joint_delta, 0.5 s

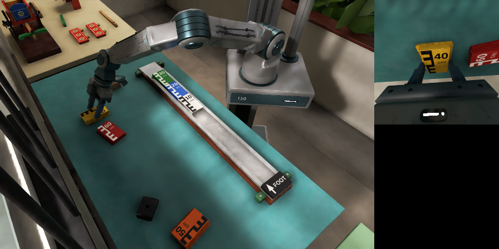R joints 47 62 -47 82 88 47 97, 299 -663 27, 36 -38 -85, 73 69 0, 55. Torso joints 526. Base. Camera 998 -218 785, -65 -6 -75, -9 100 -1

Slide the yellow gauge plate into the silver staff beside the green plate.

R493488481502489519509490
